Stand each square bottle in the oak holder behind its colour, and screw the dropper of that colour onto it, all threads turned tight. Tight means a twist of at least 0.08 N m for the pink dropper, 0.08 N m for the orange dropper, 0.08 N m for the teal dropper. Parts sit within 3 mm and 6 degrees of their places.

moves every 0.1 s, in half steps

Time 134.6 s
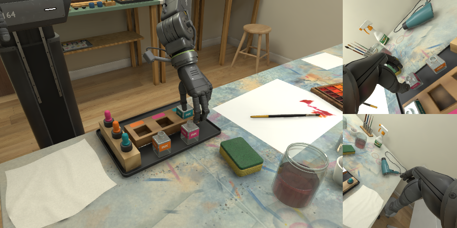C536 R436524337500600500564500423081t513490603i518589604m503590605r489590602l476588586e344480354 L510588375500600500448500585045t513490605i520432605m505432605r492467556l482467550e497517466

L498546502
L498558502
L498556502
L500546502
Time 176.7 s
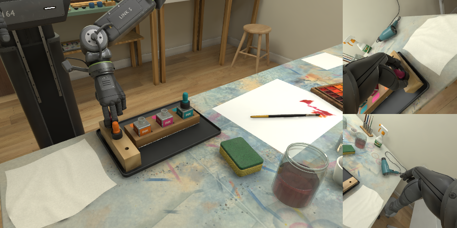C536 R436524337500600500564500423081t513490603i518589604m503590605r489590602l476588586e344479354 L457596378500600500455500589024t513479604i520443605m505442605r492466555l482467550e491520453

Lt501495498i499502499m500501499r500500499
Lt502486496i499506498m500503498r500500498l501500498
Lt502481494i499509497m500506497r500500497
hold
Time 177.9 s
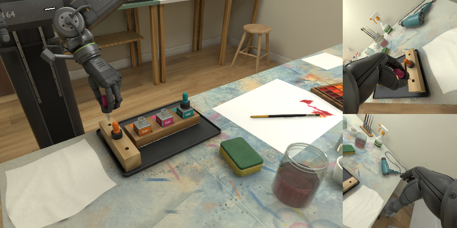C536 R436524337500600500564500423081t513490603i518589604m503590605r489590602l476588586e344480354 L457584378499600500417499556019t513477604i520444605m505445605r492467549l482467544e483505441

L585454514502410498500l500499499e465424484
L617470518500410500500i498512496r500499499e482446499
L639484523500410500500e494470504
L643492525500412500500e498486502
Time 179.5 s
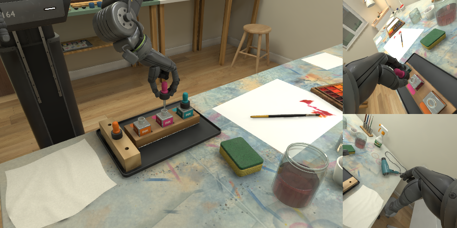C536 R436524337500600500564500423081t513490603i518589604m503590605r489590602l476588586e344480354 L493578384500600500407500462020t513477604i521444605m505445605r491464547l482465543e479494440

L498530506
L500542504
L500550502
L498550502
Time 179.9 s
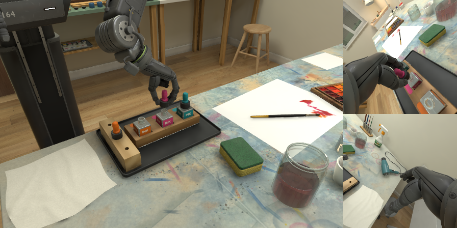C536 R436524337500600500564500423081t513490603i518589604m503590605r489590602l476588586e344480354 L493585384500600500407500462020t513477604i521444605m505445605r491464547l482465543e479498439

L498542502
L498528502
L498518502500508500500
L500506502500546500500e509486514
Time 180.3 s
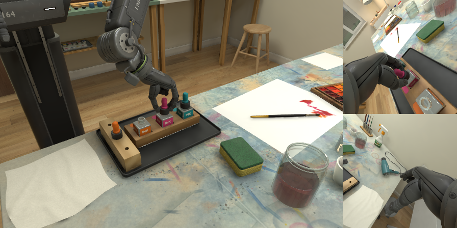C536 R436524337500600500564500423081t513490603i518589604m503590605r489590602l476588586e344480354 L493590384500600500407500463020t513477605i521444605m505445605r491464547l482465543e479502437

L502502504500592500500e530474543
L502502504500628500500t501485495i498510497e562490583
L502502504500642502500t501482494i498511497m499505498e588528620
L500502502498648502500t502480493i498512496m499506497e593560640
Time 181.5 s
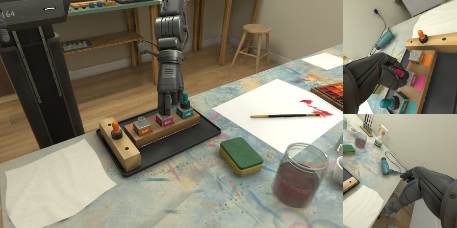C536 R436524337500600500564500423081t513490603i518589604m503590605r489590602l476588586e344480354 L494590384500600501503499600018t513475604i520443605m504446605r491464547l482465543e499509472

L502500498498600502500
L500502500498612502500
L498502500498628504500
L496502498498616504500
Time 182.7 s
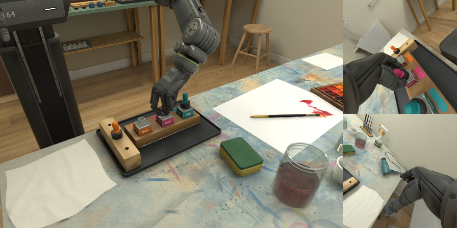C536 R436524337500600500564500423081t513490603i518589604m503590605r489590602l476588586e344480354 L494591383500600500582500557020t512477604i520443605m505445604r491464547l482465543e495529463

L498500502500454498500t501501500i500498500
L500498502500412498500t501501500i500498500m500498500e523472563
L498496504500388498500t501502500i500497500m500497500
L496492504498384500500t500506500i500494500m500494500r500501501l500501501
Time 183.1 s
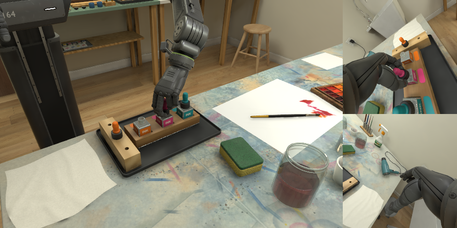C536 R436524337500600500564500423081t513490603i518589604m503590605r489590602l476588586e344480354 L494591383501600502556498583024t513478604i520440605m504443605r491464547l482465543e498525471

L494492504496390502500t500506500i500494500m500494500r500500503l500500502
L492494502496396502500i500497500m500495500r500501504l500501503
Re504500500 L492496502496400502500i500501500r500503504l501502505e502484508
Re502500500 L492496502498396502500i500501500r500502504e500520504
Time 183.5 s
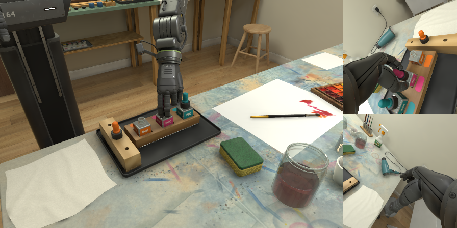C536 R436524337500600500564500423081t513490603i518589604m503590605r489590602l476588586e344480354 L493591384500600502493498600035t513484604i520436605m505437605r492466552l482467547e499516475

L498494500496380500500l500500502e495542488
L500494498496364498500m501500500r500500502l500500501
L502494496496354496500r500500502l500500501e481522427
L500496498498350496500e469492393
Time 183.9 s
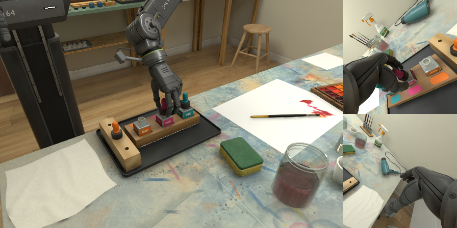C536 R436524337500600500564500423081t513490603i518589604m503590605r489590602l476588586e344479354 L493590384498600501428498569035t513484604i520436605m505437605r492467555l482467549e498522471

L498498498500350496500e456458370
Re504504500 L498498500500350496500l501500501e435426351
L500498502502350496500e410412342
L502494502502364496500e401416359
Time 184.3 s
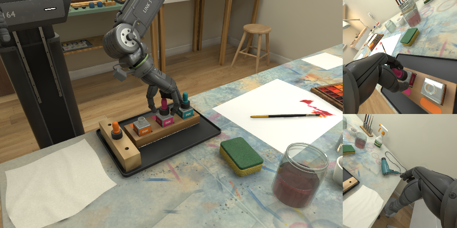C536 R436524337500600500564500423081t513490603i518589604m503590605r489590602l476588586e344480354 L493592384498600500400498494035t513484604i520436605m505437605r492467555l482467550e490513450

L504490500502404496500
L502490500
R500498504 L502494502500480498500
hold
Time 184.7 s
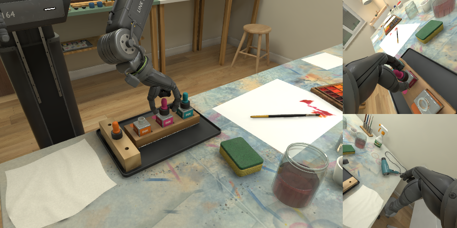C536 R436524337500600500564500423081t513490603i518589604m503590605r489590602l476588586e344480354 L493590384500600500407500463035t513484604i520436605m506437605r492466555l482467550e481506439

hold
Li500501500
Lt500494500i500506500m500506500
Lt500489500i500512500m500511500
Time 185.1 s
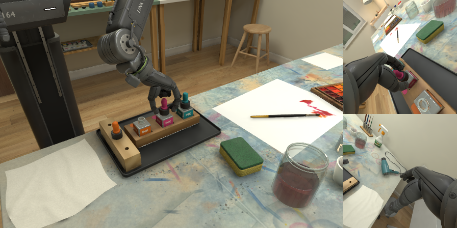C536 R436524337500600500564500423081t513490603i518589604m503590605r489590602l476588586e344480354 L493590384500600500407500462029t513481604i520440605m506440605r492466555l482467550e481506439

L498498502500508500500i500511500m500511500
L498498502500546500500t500499500i499500500m500499500e511480518
L500496502500590500500t501492498i499500499m500501499r500500499l500500499
L498498504500626500500t501484495i499504498m499505497r500500497l500500498e552476576
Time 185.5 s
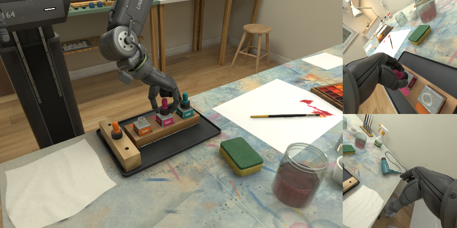C536 R436524337500600501564500423081t513490603i518589604m503590605r489590602l476588586e344480354 L493590383500600500400500490021t513477604i520444605m506443605r492466555l482467550e483504441

L496498504500642502500t501482494i499508497m499508496e573510609
L496498504500648502500t501482494i499511497m499511496l501500498e582548632
L500498504500648500500r500500498l501500498e572558635
L502498504498648498500t500483495r500500498e554550622
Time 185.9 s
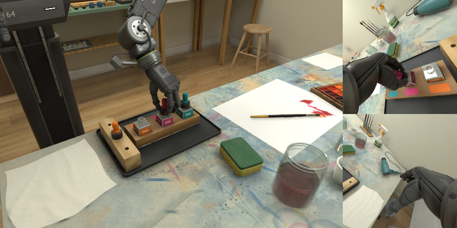C536 R436524337500600500564500423081t513490603i518589604m503590605r489590602l476588586e344480354 L493591384499600501425498566019t514476604i520446605m504444604r492467552l483467547e494507459

L500498506498646500500i498509498r500500498l500500498
L500498504498628500500
L500498502496606500500t499482494m501509497r500500498l500500498
L502496500496586500500e500488504
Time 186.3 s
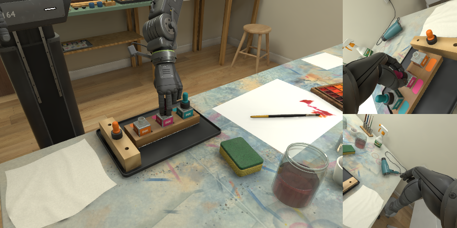C536 R436524337500600500564500423081t513490603i518589604m503590605r489590602l476588586e344480354 L492591384500600502486498599019t514476604i520445605m505444605r492467550l482467545e498507470

L504496500496580500500e507532516
Re504498500 L504498498498584500500e511584525
L502498500498594502500r500499499l500499499
L500500504498608504500
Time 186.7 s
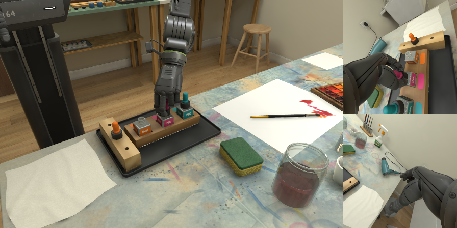C536 R436524337500600500564500423081t513490603i518589604m503590605r489590602l476588586e344479354 L493590384502600502533498594019t513476604i520445605m505444605r492466549l482466544e499516473

L500502504498624504500
L498502502498620504500
L496502502498586504500i499509497m500510496r500499499l500499499
L496500502498546504500
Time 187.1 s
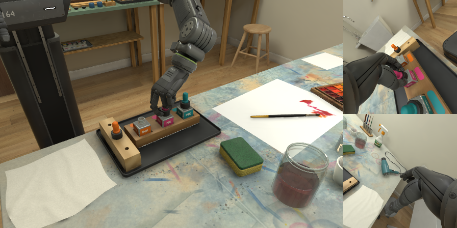C536 R436524337500600500564500423081t513490603i518589604m503590605r489590602l476588586e344479354 L493591384500600500580500560019t513476604i520446605m506444605r492465548l482465543e496527465

hold
hold
Lt498487496i499505498m499508497r499499499
Lt498490497i499504499m500506498r499499500
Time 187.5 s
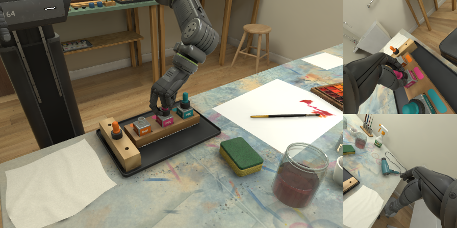C536 R436524337500600500564500423081t513490603i518589604m503590605r489590602l476588586e344479354 L493591384499600500582501557019t513477604i520446605m505444605r492465547l482465543e495528464

Lt499496499i500502500m500503499r500499500
L498500500500496500500t501500500i500500501m501500500r501501500
L500500502500462498500t501500500i500499500m500499500
L500498502502418498500t500501500i500498500m500498500
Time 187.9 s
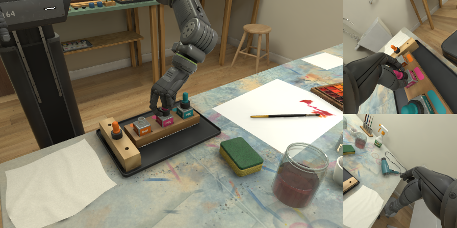C536 R436524337500600500564500423081t513490603i518589604m503590605r489590602l476588586e344479354 L493591384500600500576500565023t513478604i520444605m506442605r492465547l482465543e496528465

L500496502500390498500t500501500i500498500m500497500e525456563
L498494502498384500500t500504500i500495500m500496500r500500501
L496494502496388500500t500506500i499493500m500494500r500502502l500501501
L494494502496396502500i499494499m500497500r499501505l500502504e507446514
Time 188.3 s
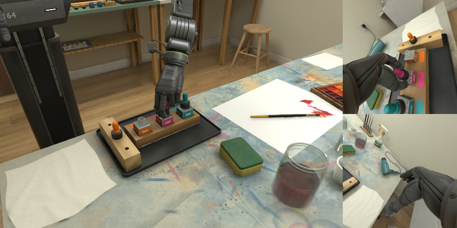C536 R436524337500600500564500423081t513490603i518589604m503590605r489590602l476588586e344480354 L494591384502600502523498597033t513483604i520438605m506437605r492467548l482466543e499519474

L492494502496400504500i500497500l500501503
L494496502496402502500r499499505l501501505
L498496500498388500500
L500496498498372498500r500499503l501500503
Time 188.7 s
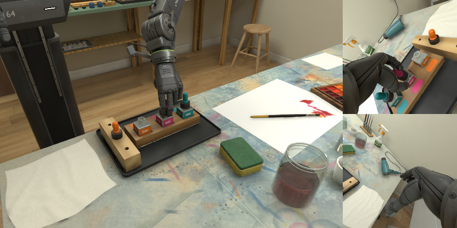C536 R436524337500600500564500423081t513490603i518589604m503590605r489590602l476588586e344479354 L493591385499600502466498594036t513485604i520436605m506437605r491466554l482467549e499516475

L502494496496358498500r500500502
L502496496496352496500l500500501e474522413
L500498498498350496500e460488384
Re502502500 L498500498500350498500e441446359
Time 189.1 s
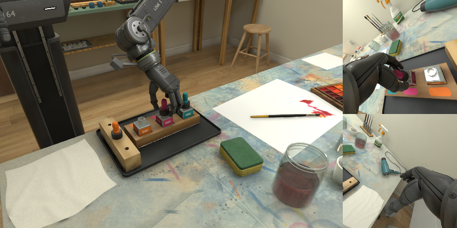C536 R436524337500600500564500423081t513490603i518589604m503590605r489590602l476588586e344479354 L493591384498600500413498549036t513485604i520436605m506437605r491466556l482467550e496520464

L498500500502350496500e419420346
L500498502502354496500e401416349
L502492502502390494500e415438388
L502490500500434496500e445468435
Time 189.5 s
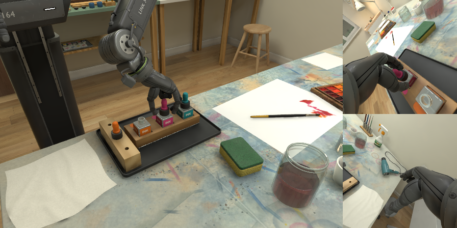C536 R436524337500600501564500423081t513490603i518589604m503590605r489590602l476588586e344479354 L493591384500600500405500469036t513485604i520436605m506437605r491466556l482467550e484508441

hold
L500496502
hold
hold
Lt500495500i500506500m500505500
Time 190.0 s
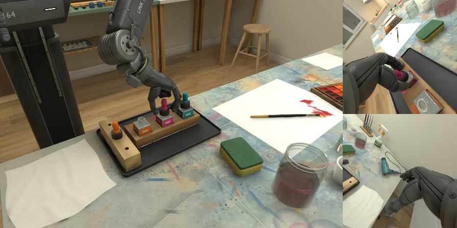C536 R436524337500600500564500423081t513490603i518589604m503590605r489590602l476588586e344480354 L493591384500600500407500462036t513485604i520436605m506437605r491466556l482467550e481506438

L498498502500502500500t500490500i500511500m500510500
Lt500489500i500512500m500512500
L500498502500510500500t500497500i499502500m499501500
L500498502500546500500t501491497i499503498m499503498r500500498l500500499
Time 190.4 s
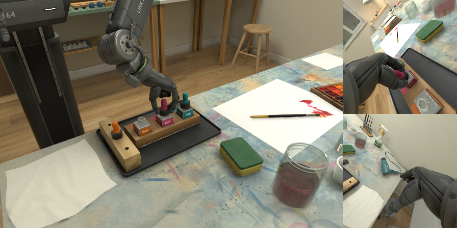C536 R436524337500600500564500423081t513490603i518589604m503590605r489590602l476588586e344480354 L493591384500600500407500464022t513479605i521445606m506444606r491466556l482467550e481506438

L500498502500590500500t502482494i498507497m499506496l500500498e528466543
L498498504500624500500t502481493i499509497m500509496r500500497l501500498e552478574
L496498504500642502500t501481494i499511497m500510497l501500498e573510609
L496498504500648502500t500482494r500500498l501500498e582548632
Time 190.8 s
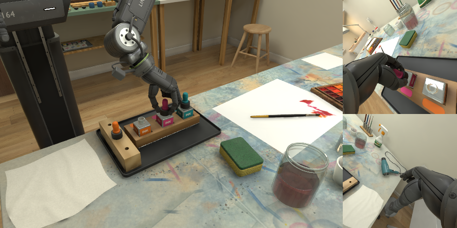C536 R435524337500600501564500423081t513490603i518589604m503590605r489590602l476588586e344479354 L493591384499600500402499520019t514476604i520445605m505444605r491466553l483467548e488503448

L500498504500648500500r500500498l500500498e572560635
L502498504498648498500i498510497r500500498l500500498e554546624
L500498504498646500500e535532596
L500498504496630500500m500509496r500500498l500500498
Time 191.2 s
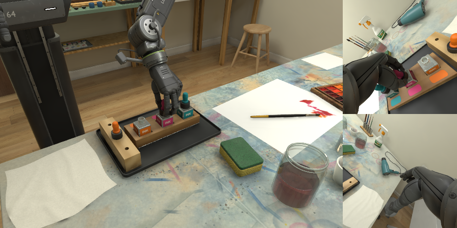C536 R436524337500600500564500423081t513490603i518589604m503590605r489590602l476588586e344479354 L493591384499600502449498586019t513476604i520445605m505444605r492466551l482467545e498510468

L500496502496610502500e507498528
L502496502496594500500e502504510
L502496498496590500500r500499498l500499499e507550516
L502498498498594500500e503588518
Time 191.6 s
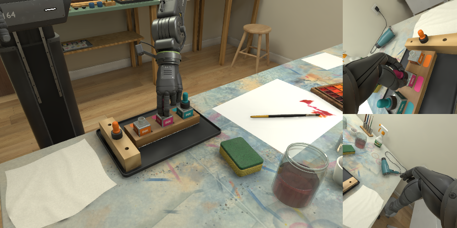C536 R436524337500600500564500423081t513490603i518589604m503590605r489590602l476588586e344480354 L493591384501600502505498600019t513476604i520445605m505444605r492466549l482467544e499511472

L500498500498600502500
L500500504498614504500
L498502504498628504500
L496500502496610504500
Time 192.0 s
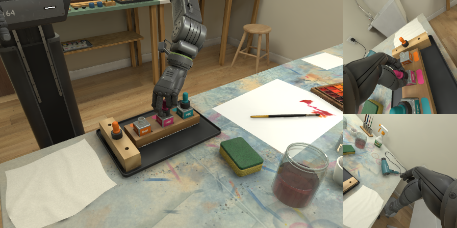C536 R436524337500600500564500423081t513490603i518589604m503590605r489590602l476588586e344479354 L494591384501600502561498579019t513476604i520445605m505444605r492466548l482466543e498526470

L496500500496570502500
hold
L498498502
hold
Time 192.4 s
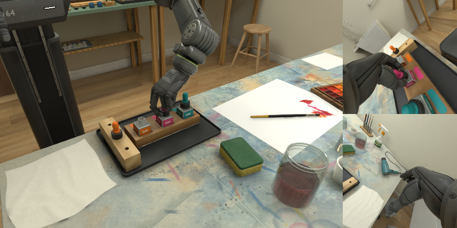C536 R436524337500600500564500423081t513490603i518589604m503590605r489590602l476588586e344479354 L493591384499600500582501557019t513476604i520445605m505444605r492466548l482466543e495529464

hold
Lt500488496i499506498m500506498r500499500l500499500
L500498502500492500500t500497500i500501500m500501500r500499500l500499500
L500498502500456500500t500501500i500499500m500499500r500501500l500501500
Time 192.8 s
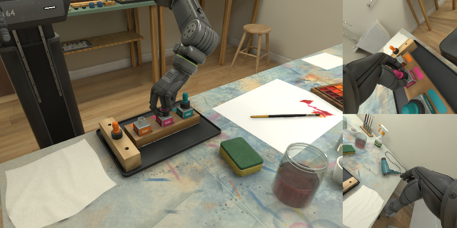C536 R436524337500600500564500423081t513490603i518589604m503590605r489590602l476588586e344479354 L493591384500600500582500558020t513477604i520445605m505444605r492465548l482465543e495529464

L500498502502414498500t500501500i500499500m500499500r500501500l500501500e523472557
L498496502500388498500t500501500i500498500m500498500
L498494502498384500500t500502500i500498500m500498500
L496494502496388500500t500506500i499493500m500494500r500500501l501500501
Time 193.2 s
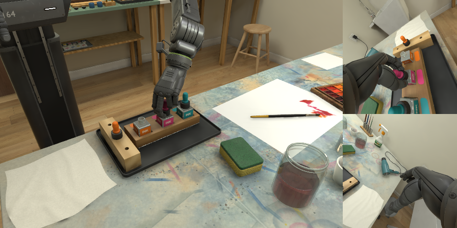C536 R436524337500600500564500423081t513490603i518589604m503590605r489590602l476588586e344479354 L494591384502600502542498591025t513479604i521442605m505441605r492466548l481466543e499523473

Re504500500 L494494502496394502500i499493500l501501504e507454514
Re502500500 L492496502496396502500i499496500r500500504e503494512
L494496500496390502500m500499500e498528500
L498496498496376500500
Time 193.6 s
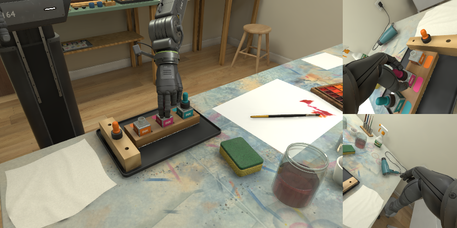C536 R436524337500600500564500423081t513490603i518589604m503590605r489590602l476588586e344479354 L493591385499600502484498599036t512484604i520436605m505436605r492466551l482467547e500519476

L502494496496364498500r500500502l500500501e488534455
L502498496496356496500l500500501e481522427
L502500498498354496500r500500502l500500501e471490397
L500500498500354496500l500500501e458462376
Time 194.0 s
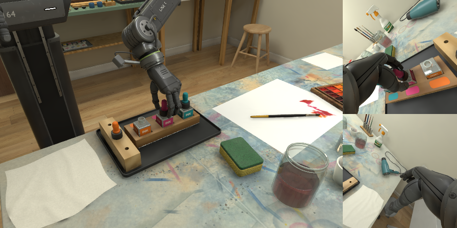C536 R436524337500600500564500423081t513490603i518589604m503590605r489590602l476588586e344479354 L493591384498600501427498568036t512485604i520436605m505436605r492466553l482467548e497523467

L500498500500382496500r500500502l500500501e457448386
L500496502500426496500l500500502
hold
hold
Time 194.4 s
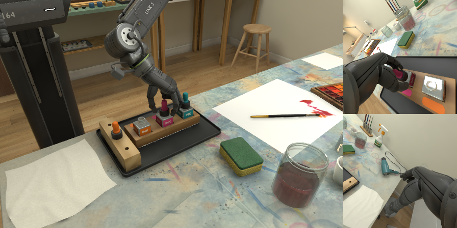C536 R436524337500600500564500423081t513490603i518589604m503590605r489590602l476588586e344479354 L493592383500600499401500513036t513485604i520436605m505436605r492466555l482467550e492517454

L500498504502496500500
hold
hold
Lt500497500i500503500m500503500e498494496
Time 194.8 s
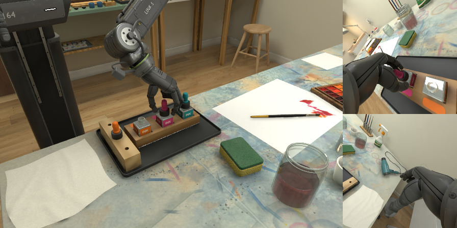C536 R436524337500600500564500423081t513490603i518589604m503590605r489590602l476588586e344479354 L493591384500600500401500512036t513485604i520436605m505436605r492466555l482467550e492517453

Lt500491500i500509500m500509500
L500498502500502500500t500489500i500512500m500512500e498490492
L500498502500510500500t500498500i500502500m500501500e500488502
L500498502500546500500t501493498i500503498m500502498r500500499l501500499e513482527
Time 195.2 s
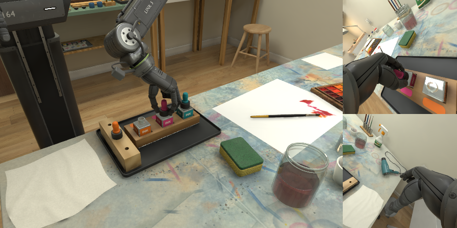C536 R436524337500600500564500423081t513490603i518589604m503590605r489590602l476588586e344479354 L493591384500600500401500513022t512479605i520444606m505444606r492466555l482467550e492515453

L500498502500590500500t502484495i499506497m500505497r500500497l501500498
L500498502500624500500t502480493i499509497m500509496
L500498504500636500500t501482494i499509498l501500498e532478585
L498500504498614500500i499510498r500500498l500500498
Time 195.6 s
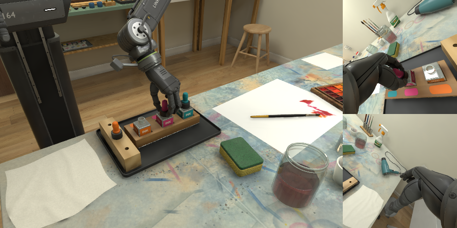C536 R436524337500600500564500423081t513490603i518589604m503590605r489590602l476588586e344479354 L493592384499600501423499564019t513476604i520444605m505444604r492466553l483467548e496512463

L498498502498586500500m499509497r500500498
L498498502498562500500r500500498l500500498e510502532
L498498500498552500500r500500498
L500498502500548500500e507512524
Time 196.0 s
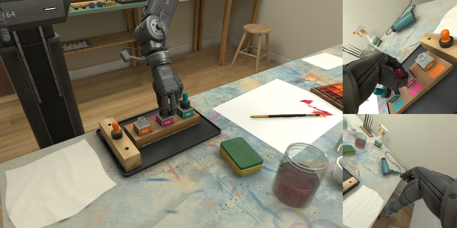C536 R436524337500600500564500423081t513490603i518589604m503590605r489590602l476588586e344479354 L493592384500600500457500590019t514476604i520444605m504445604r492466550l482467546e498511470

Re504506498 L498498502500548500500t499482494r500500498l500499498
L498498502500548500500
L498498500500546500500e500498502
L498498500500538500500t497482494m501507497r499499499l500499499
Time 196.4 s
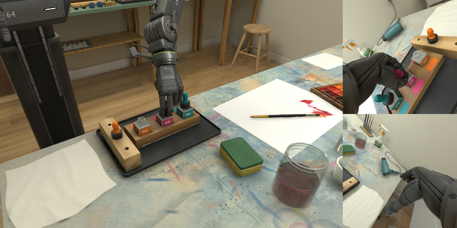C536 R436524337500600500564500423081t513490603i518589604m503590605r489590602l476588586e344480354 L493592384500600501483499598019t515476604i520444605m504445604r492466548l482466544e499511472

L498498500498528500500e500504500
L498498502498520500500
L498498502500518500500e502514504
Re504500500 L498498500500498500500t496482494m500507498r500499499l500499499e500500496
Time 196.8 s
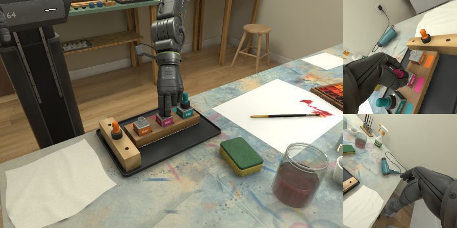C536 R436524337500600500564500423081t513490603i518589604m503590605r489590602l476588586e344480354 L493592384500600500496500600019t515476604i520444605m505445604r491465548l482465543e499512473

hold
hold
hold
Lt495482494r500499500
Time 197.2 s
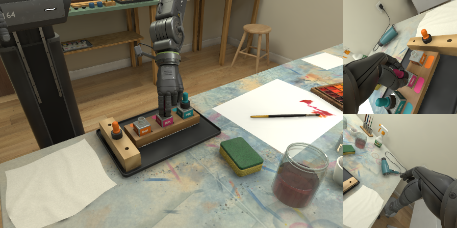C536 R436524337500600500564500423081t513490603i518589604m503590605r489590602l476588586e344480354 L493592384500600500493500600019t515476604i520444605m505445605r491465547l482464543e499511472

L498500502500502500500
L498500502500512500500e500506498
L498500502500522498500e502518506
L498498502500520498500
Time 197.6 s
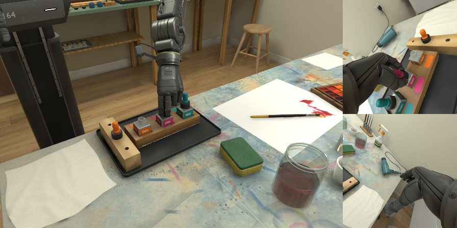C536 R436524337500600500564500423081t513490603i518589604m503590605r489590602l476588586e344480354 L493592384500600500498500600019t514476604i520444605m505445605r492464547l482464542e499512473

hold
L498500502500506500500
Lt493482494m501507497
hold
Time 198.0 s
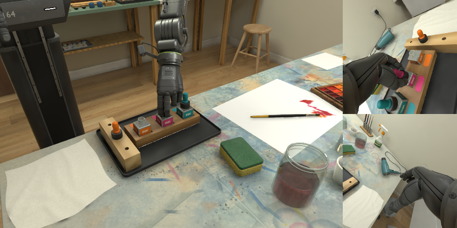C536 R436524337500600500564500423081t513490603i518589604m503590605r489590602l476588586e344480354 L493592384500600500503500600019t515476604i520444605m505446605r492464547l482464542e499513473

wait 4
L494500500t492482493
hold
hold
L498498502500500500500
hold
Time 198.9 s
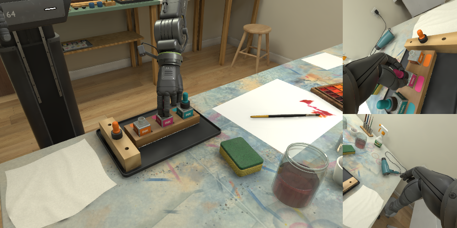C536 R436524337500600500564500423081t513490603i518589604m503590605r489590602l476588586e344480354 L493592384500600500503500600019t514477604i520444605m505445605r492464547l482464542e499513473

hold
Lt491482493m500507497
hold
Lt495488496i499506498m500504498
Lt499497500i500501500m500501500
Lt500501500i500499500m500499500
Lt500501500i500499500m500498500
Lt499502500i500498500m500498500
